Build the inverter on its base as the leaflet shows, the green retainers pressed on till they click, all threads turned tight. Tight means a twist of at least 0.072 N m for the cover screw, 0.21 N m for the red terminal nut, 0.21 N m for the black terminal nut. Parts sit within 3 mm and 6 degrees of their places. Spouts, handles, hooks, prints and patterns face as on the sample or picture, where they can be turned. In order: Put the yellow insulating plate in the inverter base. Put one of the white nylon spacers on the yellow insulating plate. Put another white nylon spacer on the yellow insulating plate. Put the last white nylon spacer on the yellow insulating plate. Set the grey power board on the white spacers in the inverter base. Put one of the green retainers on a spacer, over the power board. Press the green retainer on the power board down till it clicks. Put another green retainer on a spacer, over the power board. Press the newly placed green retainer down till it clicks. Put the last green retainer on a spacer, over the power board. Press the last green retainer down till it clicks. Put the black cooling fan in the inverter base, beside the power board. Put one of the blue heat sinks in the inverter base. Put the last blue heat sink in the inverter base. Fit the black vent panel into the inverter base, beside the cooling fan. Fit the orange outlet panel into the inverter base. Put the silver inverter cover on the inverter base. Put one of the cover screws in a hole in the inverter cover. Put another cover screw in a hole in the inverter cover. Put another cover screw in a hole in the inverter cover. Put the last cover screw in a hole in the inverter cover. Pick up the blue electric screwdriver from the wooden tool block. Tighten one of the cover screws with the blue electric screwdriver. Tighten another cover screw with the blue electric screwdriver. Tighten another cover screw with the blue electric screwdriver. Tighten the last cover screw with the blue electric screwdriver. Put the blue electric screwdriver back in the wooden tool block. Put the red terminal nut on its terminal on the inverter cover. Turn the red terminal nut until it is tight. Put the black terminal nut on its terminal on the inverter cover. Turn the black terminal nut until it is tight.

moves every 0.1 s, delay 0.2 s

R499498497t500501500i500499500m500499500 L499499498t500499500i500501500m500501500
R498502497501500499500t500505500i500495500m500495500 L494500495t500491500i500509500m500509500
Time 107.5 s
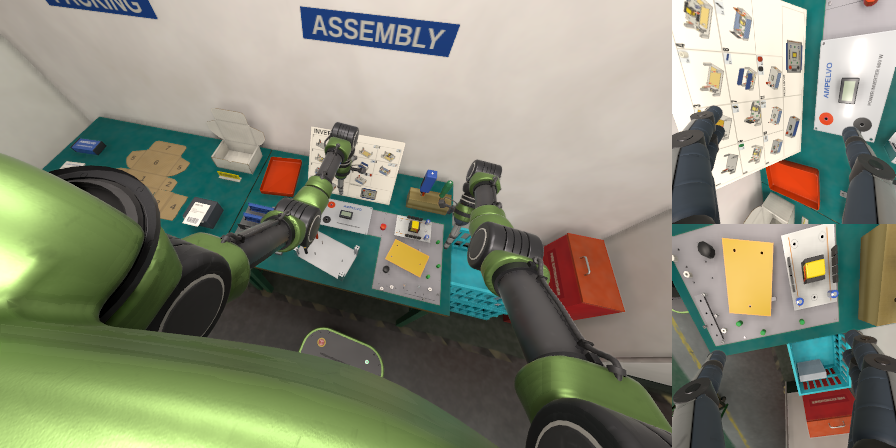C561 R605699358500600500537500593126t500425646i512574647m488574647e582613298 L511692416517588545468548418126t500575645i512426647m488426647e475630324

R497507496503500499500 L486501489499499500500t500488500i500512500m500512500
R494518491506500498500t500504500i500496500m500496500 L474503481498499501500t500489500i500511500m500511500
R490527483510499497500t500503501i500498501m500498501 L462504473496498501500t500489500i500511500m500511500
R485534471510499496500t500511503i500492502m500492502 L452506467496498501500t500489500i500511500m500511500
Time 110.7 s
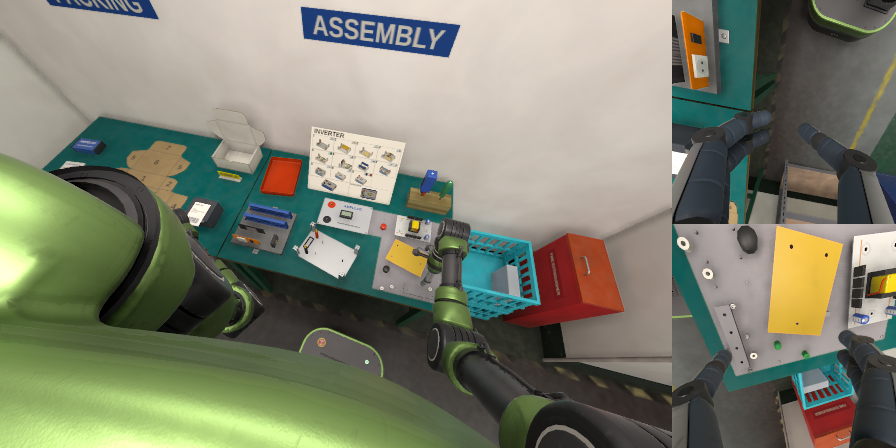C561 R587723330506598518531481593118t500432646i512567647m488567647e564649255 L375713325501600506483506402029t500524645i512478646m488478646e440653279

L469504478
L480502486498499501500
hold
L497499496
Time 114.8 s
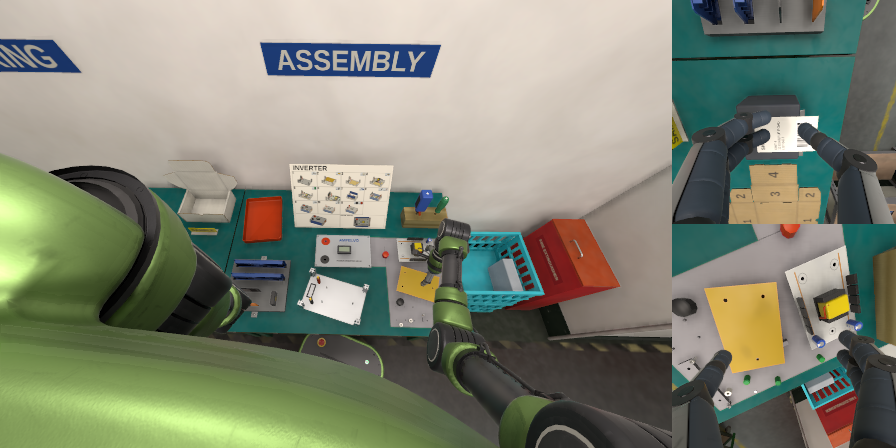C561 R587723330506598518531481593118t500432646i512567647m488567647e564649255 L360715314500600500486500401029t500524645i512478646m488478646e432651280

hold
R499508494497500501500
R497518488494500502500
R495528481490500503500
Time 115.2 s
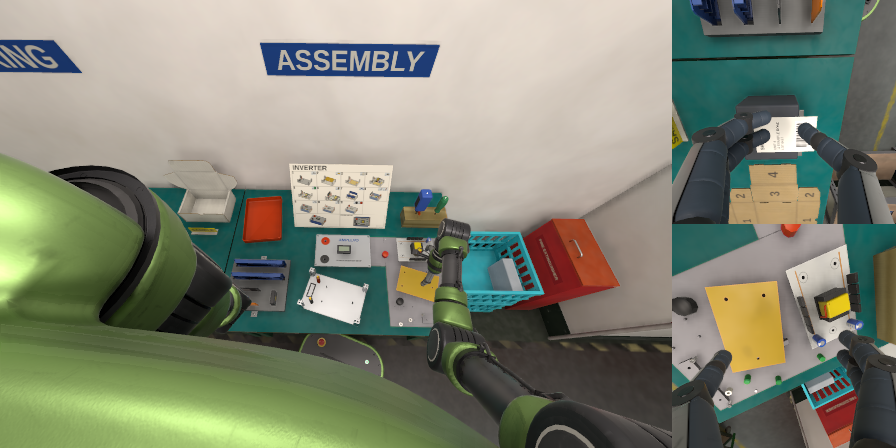C561 R587724330506598518531481593118t500432646i512567647m488567647e564649255 L360715314500600500486500401029t500524645i512478646m488478646e432651281

R494534478488500504500
R495532479488500504500 L501499498
R496525483491500503500
R498515489494500502500
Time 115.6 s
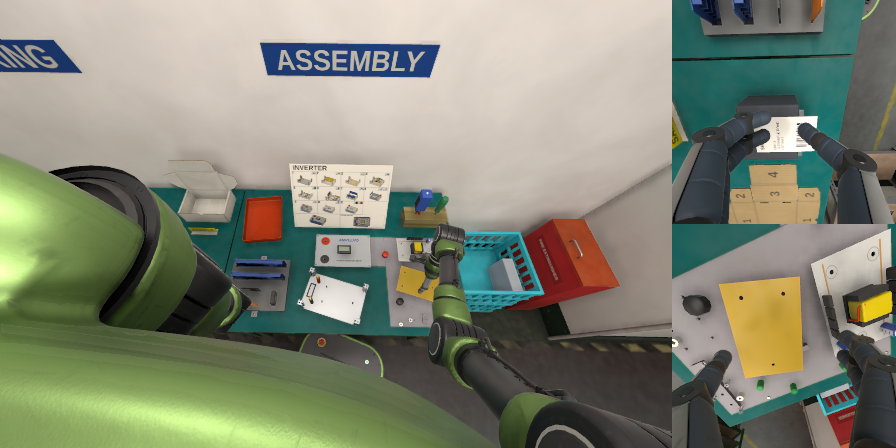C561 R585733324502600507531493595118t500432646i512567647m488567647e565648258 L360715314500600500486500401029t500524645i512478646m488478646e432651281

hold
hold
R500500498
hold
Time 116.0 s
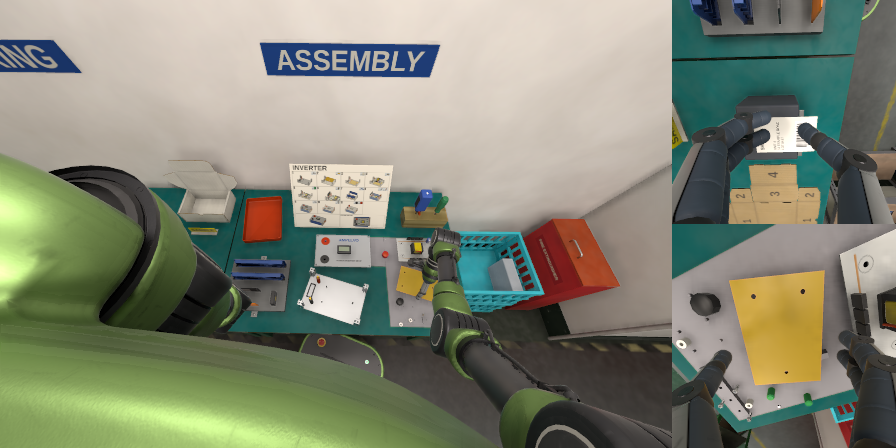C561 R584738321500600500531500595118t500432646i512567647m488567647e567646262 L360715314500600500486500401029t500524645i512478646m488478646e432651281

hold
R500507499
R500515498
R500521498
R500522499
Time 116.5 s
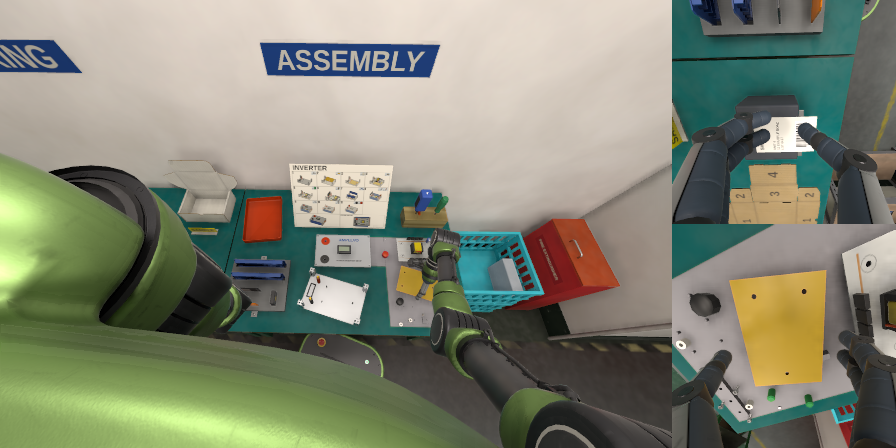C561 R584739321500600500532500595118t500432646i512567647m488567647e567646263 L360715314500600500486500401029t500524645i512478646m488478646e432651281

R501519499
R501514499
R501508498
hold
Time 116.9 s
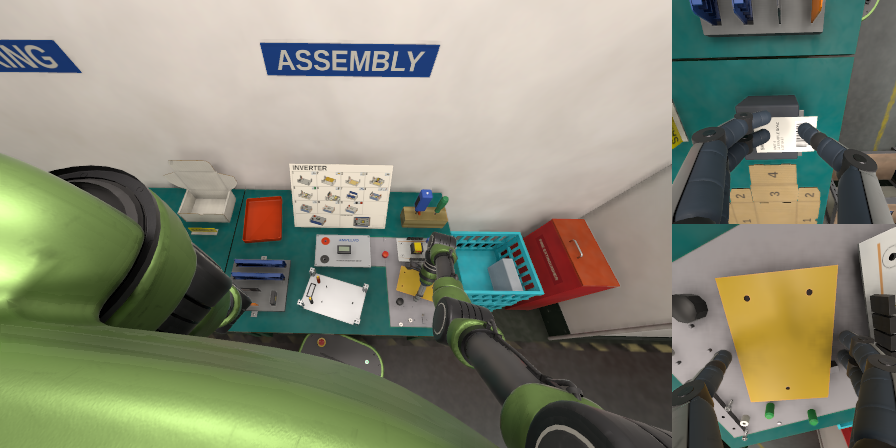C561 R584746320500600499531501595118t500432646i512567647m488567647e568643268 L360715314500600500486500401029t500524645i512478646m488478646e432651281

hold
R500500499
Rt500508500i500493500m500493500
Rt500512500i500489500m500489500
Rt500511500i500489500m500489500
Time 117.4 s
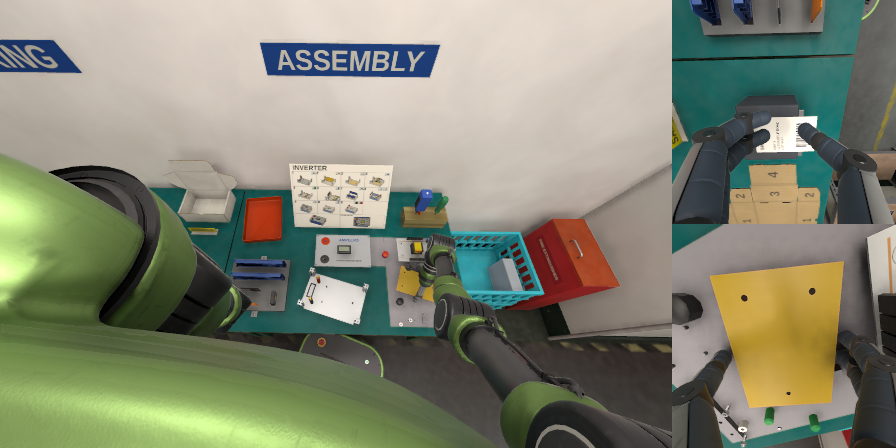C561 R584748320500600500531500595118t500432646i512567647m488567647e569642270 L360715314500600500486500401029t500524645i512478646m488478646e432651281

Rt500499500i500501500m500501500
Rt500507502i500497501m500497501
Rt500514503i500492502m500492502
Rt500519502i500486502m500486502
hold
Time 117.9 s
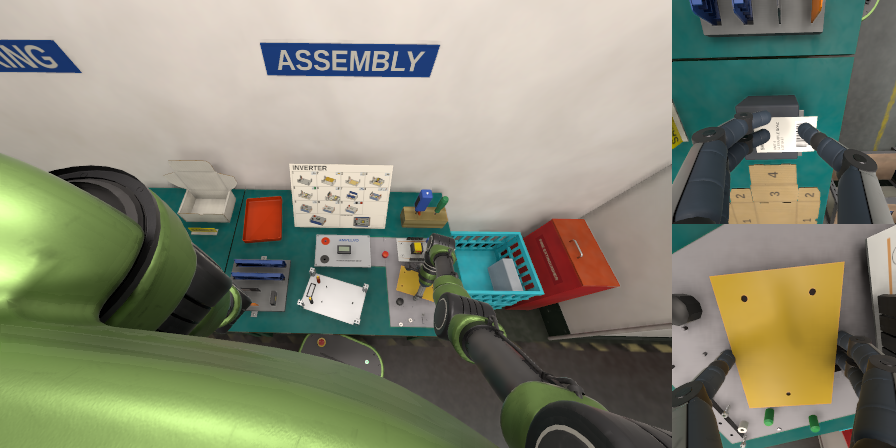C561 R584748320500600500531500595106t500439646i512562647m488562647e569642270 L360715314500600500486500401029t500524645i512478646m488478646e432651281

Rt500517501i500485502m500485502
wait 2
R500493499
R498486498
R491481497
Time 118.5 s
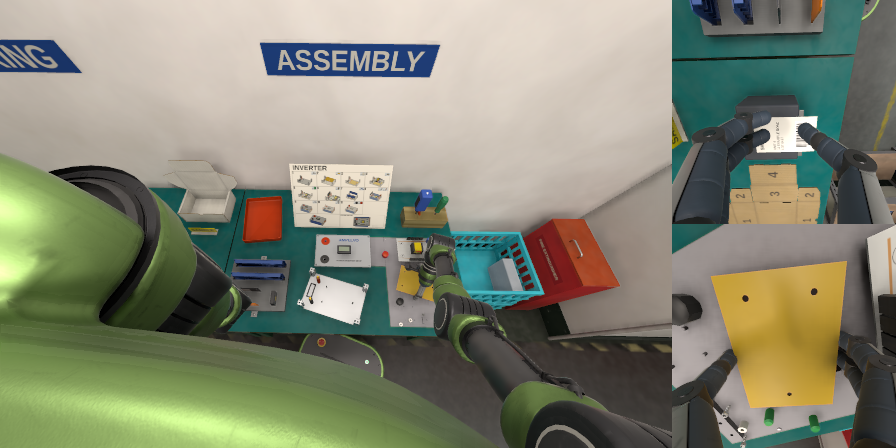C561 R584748320500600500531500595104t500440646i512561647m488561647e569642270 L360715314500600500486500401029t500524645i512478646m488478646e432651281

R482478496
R470474495502500500500
R459470497503500499500
R450467503508501499500
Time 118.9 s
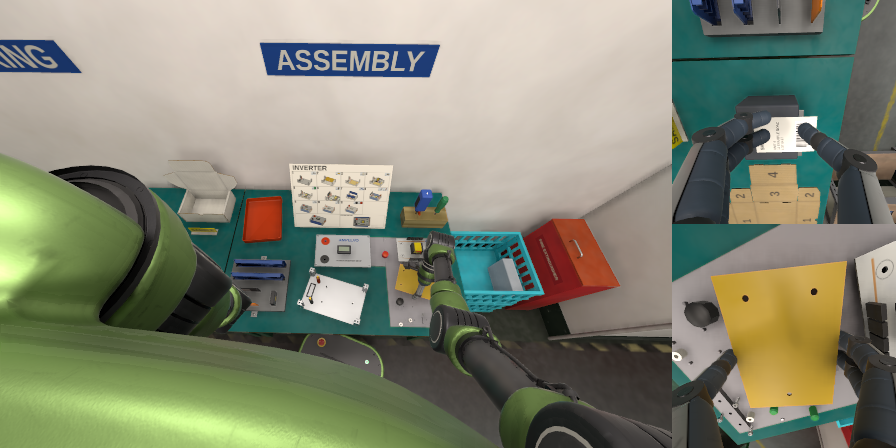C561 R580742320500600500532500595104t500440646i512561647m488561647e566645264 L360715314500600500486500401029t500524645i512478646m488478646e432651281

R444467510511502499500
R439471509511502500500
R436476504508502502500
R433484494504502503500
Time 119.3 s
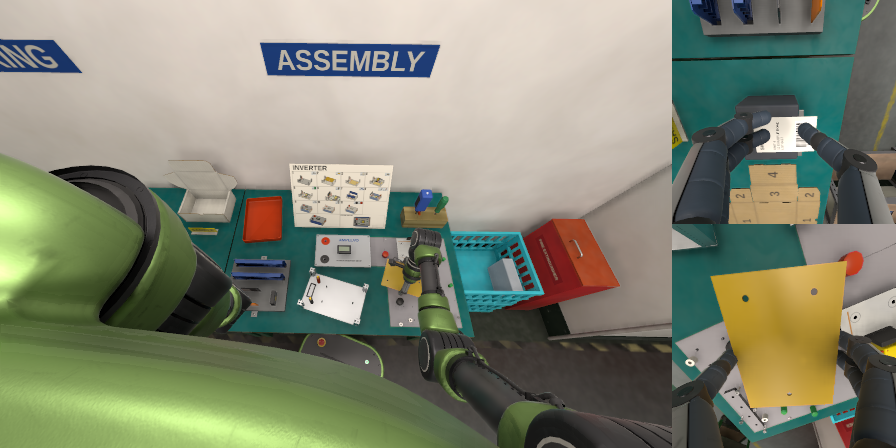C561 R564731322502600509533491594104t500440646i512561647m488561647e559650252 L360715314500600500486500401029t500524645i512478646m488478646e432651281

R432490487500501503500
R432495480497500503500
R433496477495499503500
R434497474493499502500
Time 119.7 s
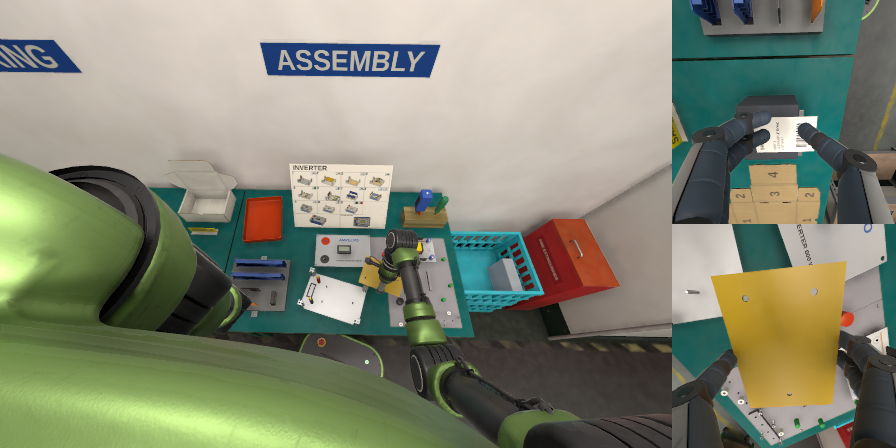C561 R541726321501599513535488593104t500440646i512561647m488561647e554652246 L360715314500600500486500401029t500524645i512478646m488478646e432651281

R435497473492498501500
R436497472492497500500
R440499473492497500500
R452509477494497500500
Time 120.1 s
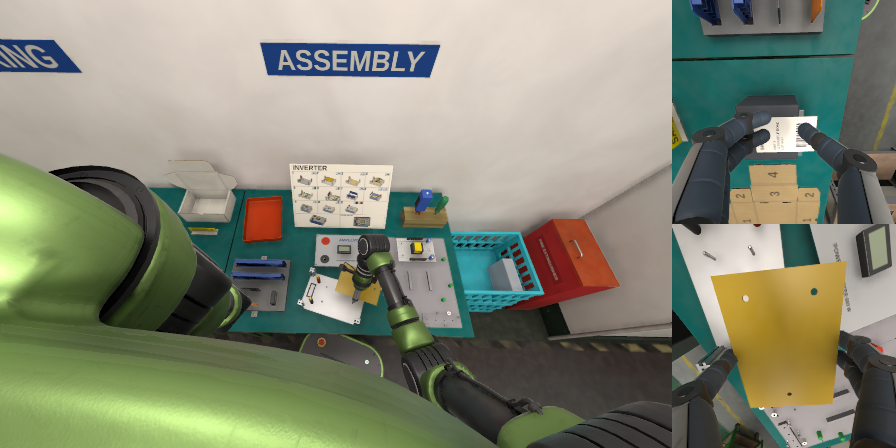C561 R519725313499600505533495594104t500440646i512561647m488561647e550652245 L360715314500600500486500401029t500524645i512478646m488478646e432651281

R467521483495498500500
R482532490
R493537495
R498535498
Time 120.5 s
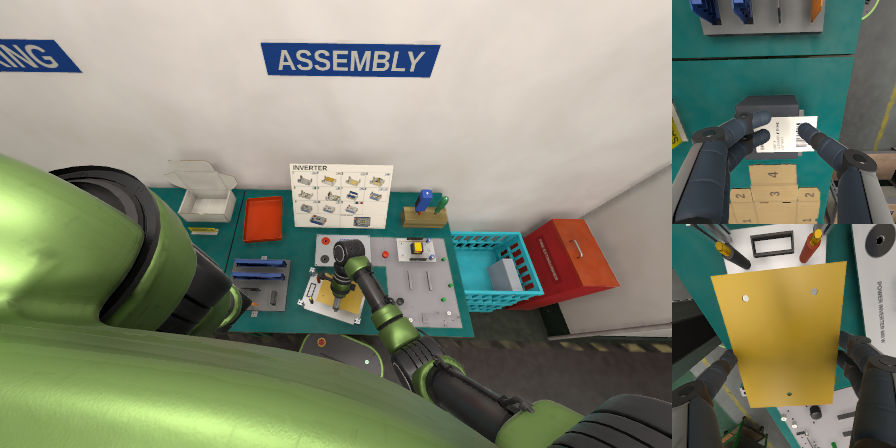C561 R504729306500600498530501595104t500440646i512561647m488561647e546651247 L361715314500600500486500401029t500524645i512478646m488478646e433651281

R500528499
R501517499
R501508499
hold
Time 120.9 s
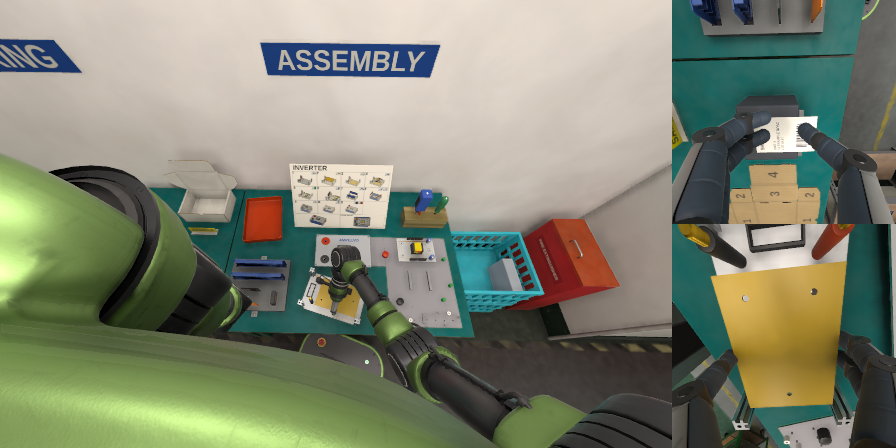C561 R502740305500600497530502595104t500440646i512561647m488561647e543650252 L361715314500600500486500401029t500524645i512478646m488478646e432651281

hold
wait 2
R500501499
R500504499
R500506499
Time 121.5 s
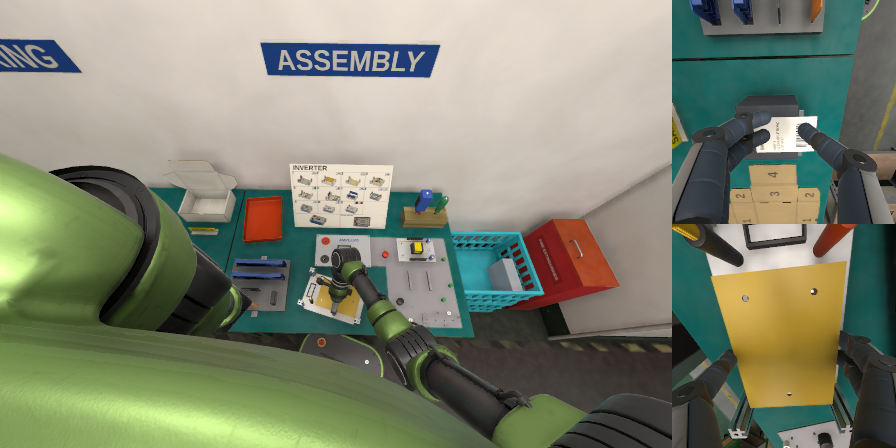C561 R502742305500600498530502595104t500440646i512561647m488561647e542649253 L361715314500600500486500401029t500524645i512478646m488478646e432651281

R501507499
R501507499
R501506499
R501506499
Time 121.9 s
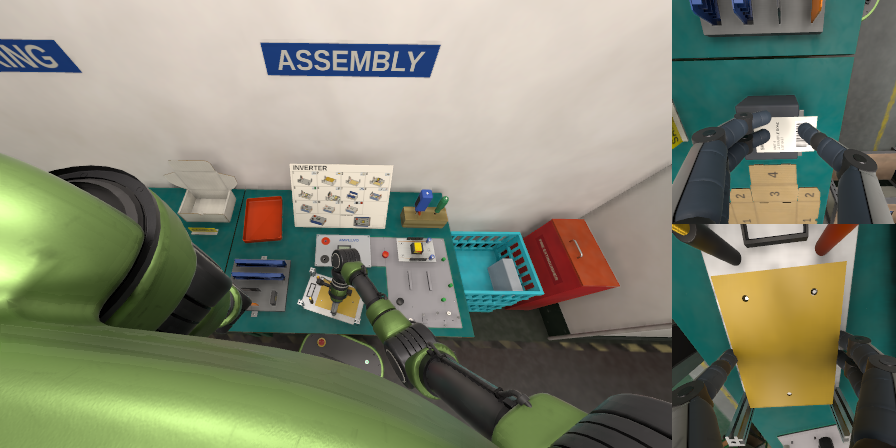C561 R502744305500600498530502595104t500440646i512561647m488561647e542649254 L361715314500600500486500401029t500524645i512478646m488478646e432651281

R500506499
R500507499
R500506499
R500504499
